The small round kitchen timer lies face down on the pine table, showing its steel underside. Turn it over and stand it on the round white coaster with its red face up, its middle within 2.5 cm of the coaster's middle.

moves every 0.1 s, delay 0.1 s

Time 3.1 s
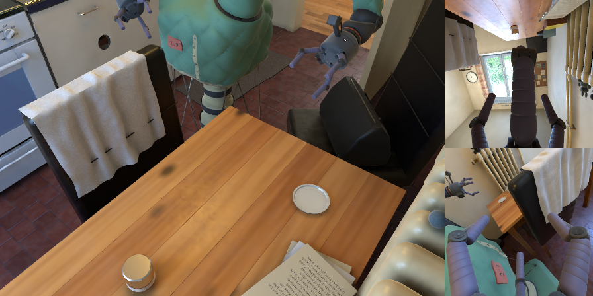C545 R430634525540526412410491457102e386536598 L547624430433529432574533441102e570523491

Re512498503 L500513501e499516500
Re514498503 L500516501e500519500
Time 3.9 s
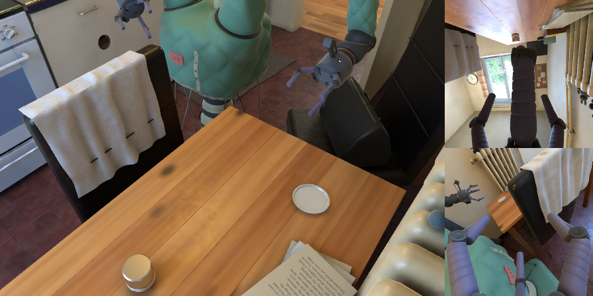C545 R430634525539526412410491457102e398534601 L547639430432529432574533441102e569537491

Re525503508 L500524501e500526500
Re526504509 L500523501e500525500
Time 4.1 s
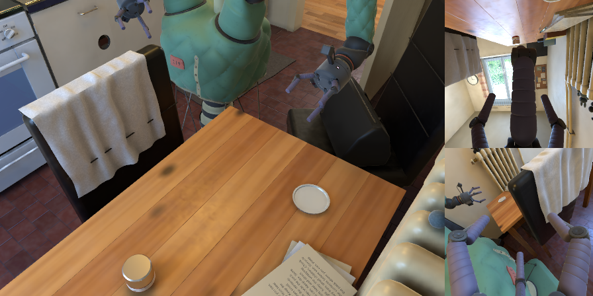C545 R430634525540526412410491457102e405535603 L547645430432529432574533441102e569544491

Re525504509 L500521502e500524500
Re523505509 L500519502e500521500
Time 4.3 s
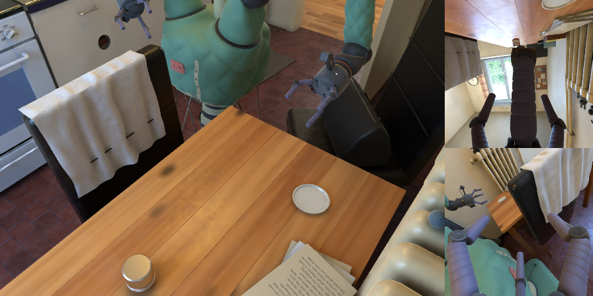C545 R430634525539526412410491457102e410535605 L547649430432529432574533441102e569549491

Re521506508 L500517501e500519500
Re518506507 L500515501e500517500
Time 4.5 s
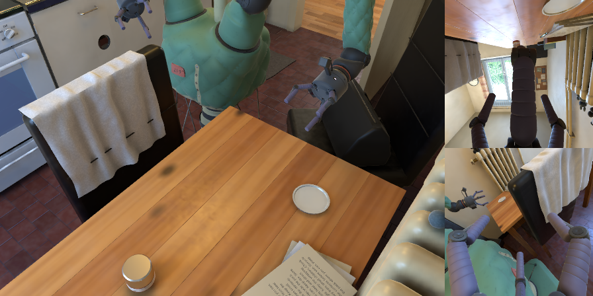C545 R430634525539526412410491457102e414536606 L547653430433529432574533441102e569552491

R500499501e517505506 L500511501e500513500
Re511505504 L500508501e500510500
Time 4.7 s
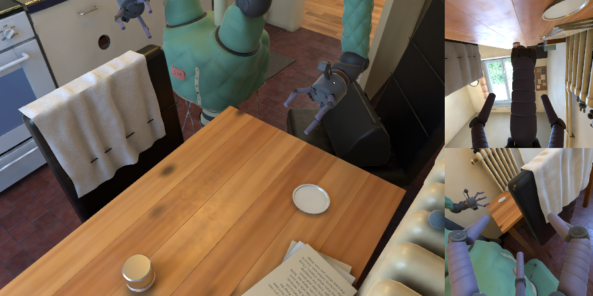C545 R430634525540526412410491457102e417537607 L547655430432529432574533441102e569555492

L500504501
hold
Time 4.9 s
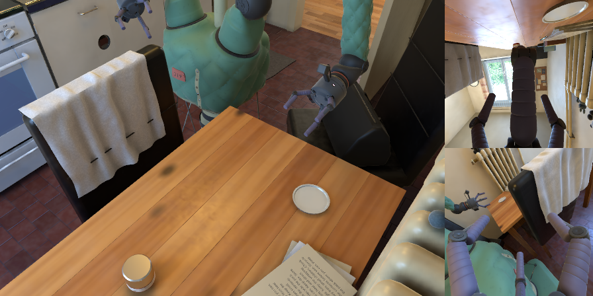C545 R430634525540526412410491457102e419537608 L547656430432529432574533441102e569556492

hold
L491499494499502496500
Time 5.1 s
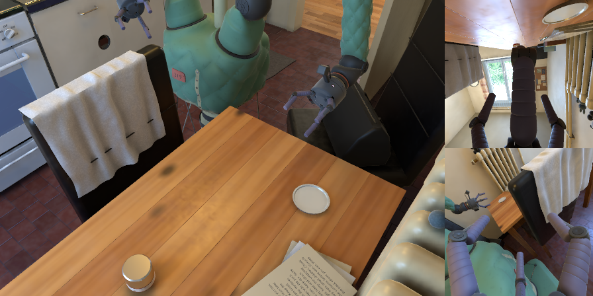C545 R430634525540526412410491457102e419537608 L547656430433529432574533441102e569556492

L481499486498505492500
L468499475497509487500
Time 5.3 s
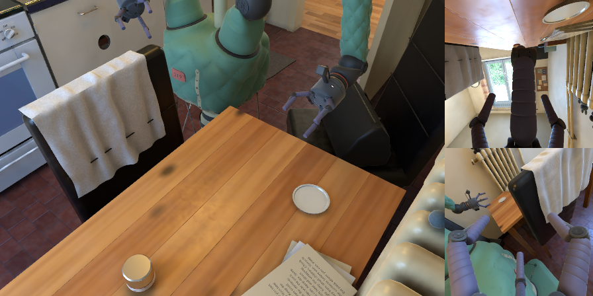C545 R431634525540526412410491457102e419537608 L544657428432531433573530439102e568555491

L459498466497511484500
L453498461497513482500
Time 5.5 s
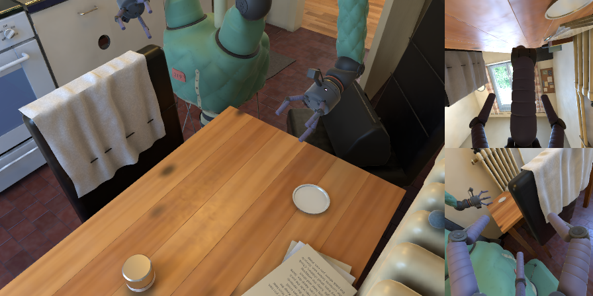C545 R430634525540526412410491457102e419537608 L538657422431536437571522433102e564554489

L450497459496513481500
R500499502 L450497459496513482500
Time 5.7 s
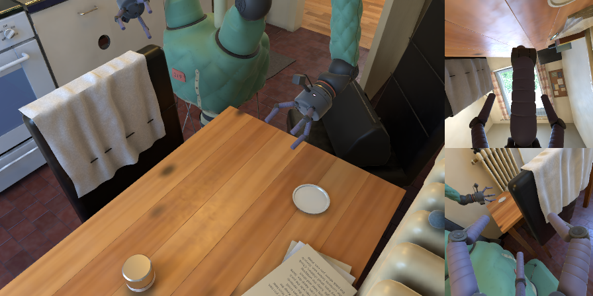C545 R430634525540526412410491457102e419537608 L529657415430542442568512427102e560553487

L449497459495513482500
L449498458495513483500
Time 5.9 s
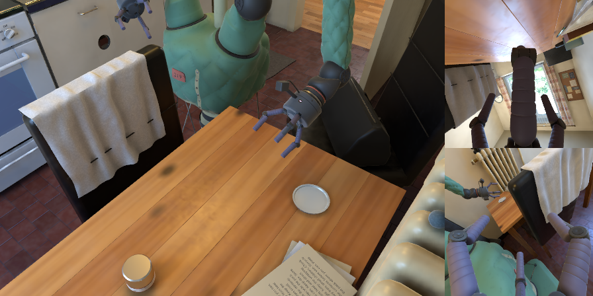C545 R430634525540526412410491457102e419537608 L522657409430547446564506423102e557552485

L449498458495513483500
L450499457495512483500
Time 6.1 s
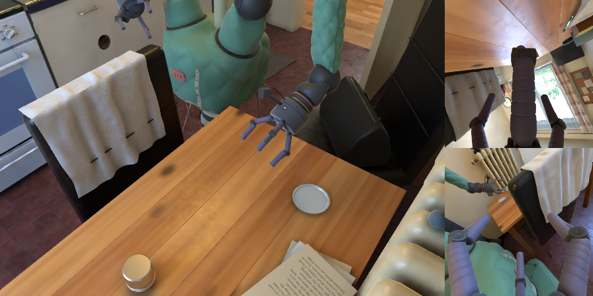C545 R430634525540526412410491457102e419537608 L511657400432554451555495417102e552553480

L450499458495512483500
L450499458495512483500
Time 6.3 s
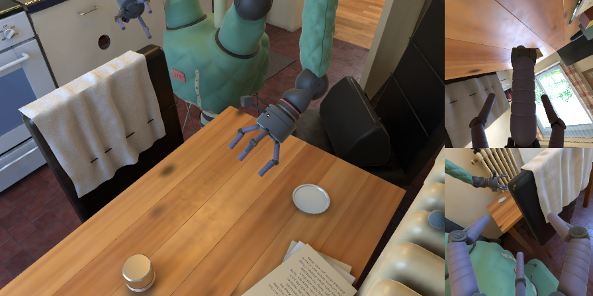C545 R430634525540526412410491457102e419537608 L504657394433558454550489414102e549553478

L449499458494513483500
L450499457494513482500
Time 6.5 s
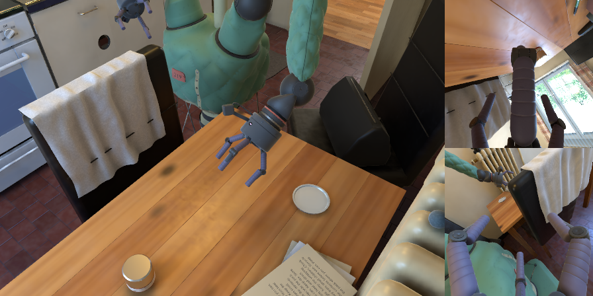C545 R430634525540526412410491457102e419537608 L495657386436564457541481411102e545555474

L451500457494513482500
L453501458494513482500
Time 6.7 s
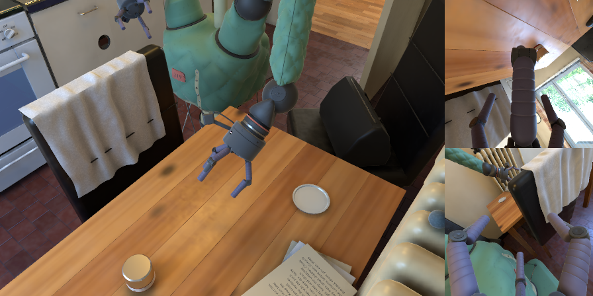C545 R430634525539526412410491457102e419537608 L486658379440569460531474409102e540557468

L455502461493513482500
L459502463493513481500
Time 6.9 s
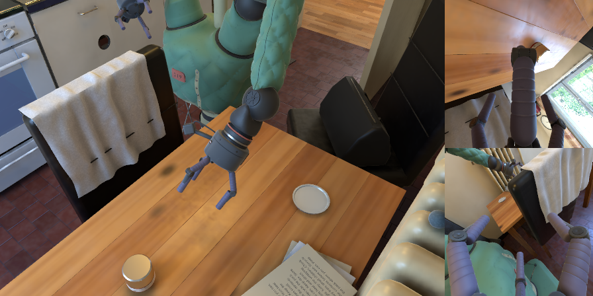C545 R430634525539526412410491457102e419537608 L475658370446575463517467407102e531562461

L462503466493513481500
L466504469494513481500
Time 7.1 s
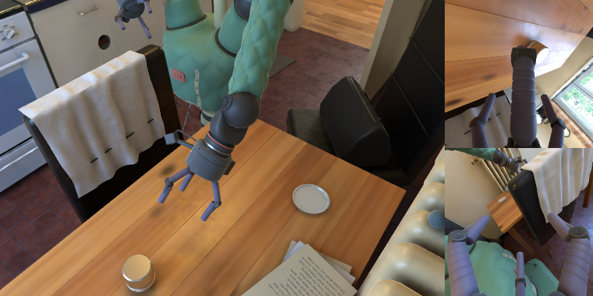C545 R430634525539526412410491457102e419537608 L468659363451580464505462408102e524566457

L470505473494513481500
L475505477494512481500
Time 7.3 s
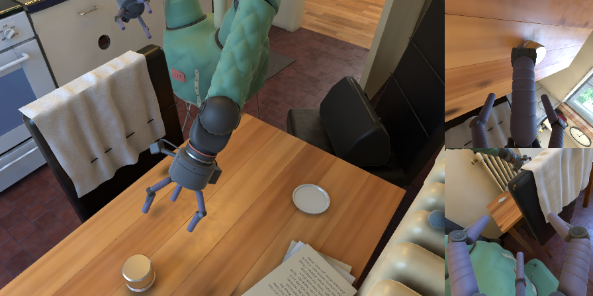C545 R430634525539526412410491457102e419537608 L464660359456583465496459409102e521569455

L480505481494512481500
L484506485495512481500
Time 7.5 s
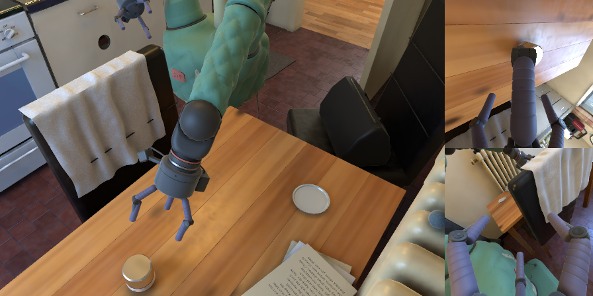C545 R430634525539526412410491457102e419537608 L459661355463586465484457411102e515574452

L489506487495512481500
L493506492496510483500
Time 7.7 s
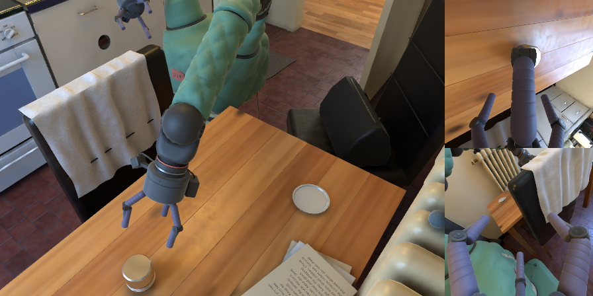C545 R430634525540526412410491457102e419537608 L456663352473590465469457415102e507581449

L496504495497508486500
L499501498498505492500
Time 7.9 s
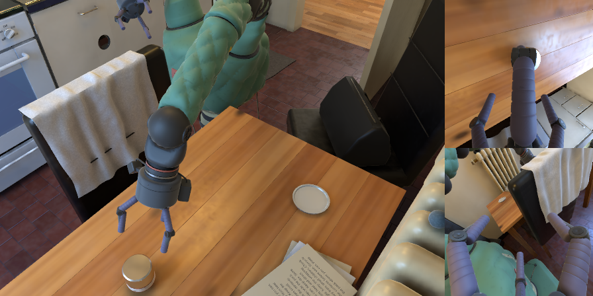C545 R430634525540526412410491457102e419537608 L455664351479591465461459418102e504583449

hold
hold
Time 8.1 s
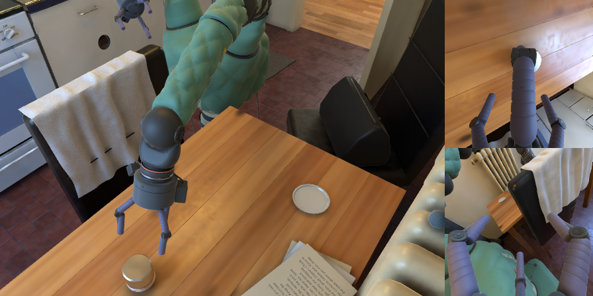C545 R430634525540526412410491457102e419537608 L455664350481591464458460419102e503584448

hold
hold
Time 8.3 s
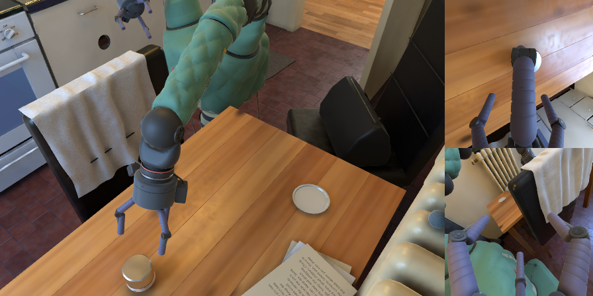C545 R430634525540526412410491457102e419537608 L455665350481591464458459419102e503584448

hold
L500497502
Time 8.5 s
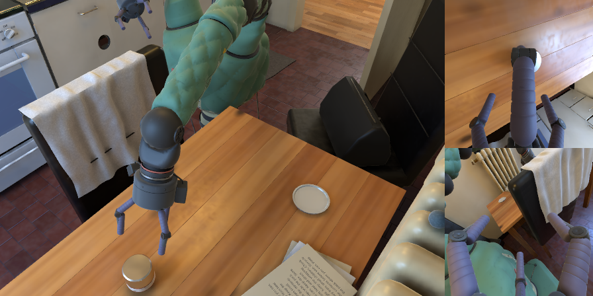C545 R430634525540526412410491457102e419537608 L455665350481591464458459419102e503584448

L500497503
hold
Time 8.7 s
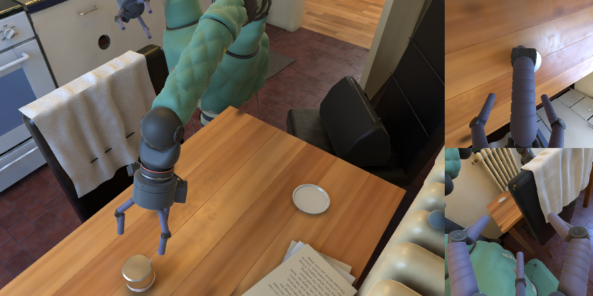C545 R430634525540526412410491457102e419537608 L455664351481591464458459419102e503584449

hold
L500498501
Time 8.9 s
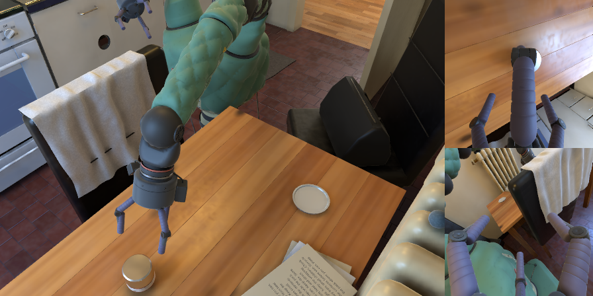C545 R430634525540526412410491457102e419537608 L455664351481591464458459419102e503584449

hold
L500499501
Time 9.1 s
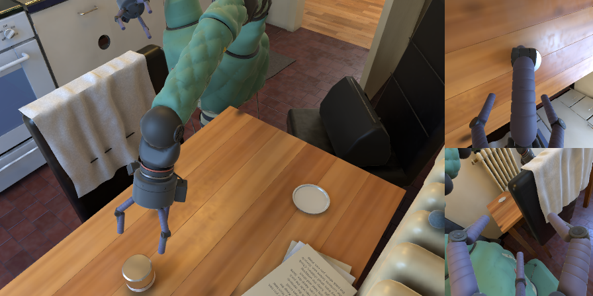C545 R430634525540526412410491457102e419537608 L455664351481591464458459419102e503584449

L498507497
L496518492
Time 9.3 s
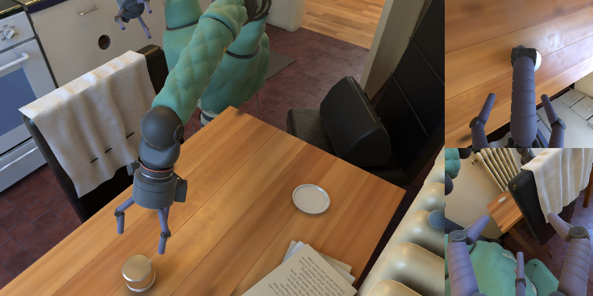C545 R430634525540526412410491457102e419537608 L455665350481591464458459419102e503585448

L493530487
L492536485
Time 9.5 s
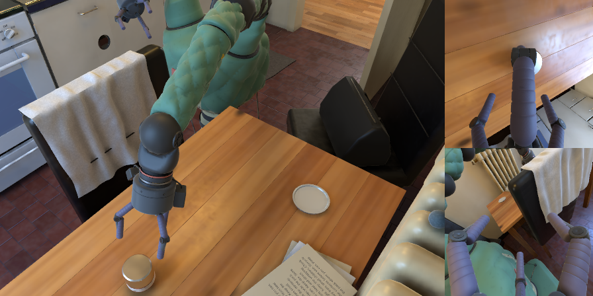C545 R430634525540526412410491457102e419537608 L454670348481592464458460419102e500591447

L493534487
L495527489499500500500
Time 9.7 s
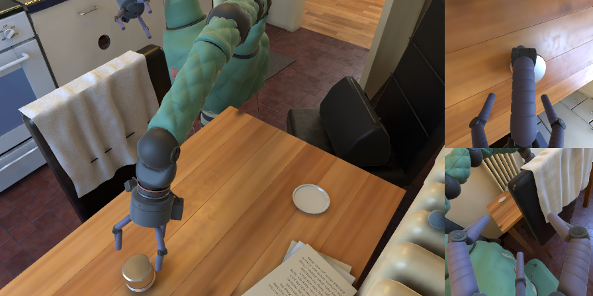C545 R430635525540526412410491457102e419537608 L452677345481592465458460419102e498599445

L497517493
L498510497499500500466
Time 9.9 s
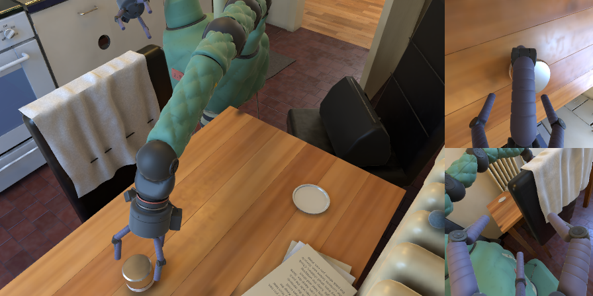C545 R430634525540526412410491457102e419537608 L451681344481592465458460419102e496605444

L499504499
L499501500
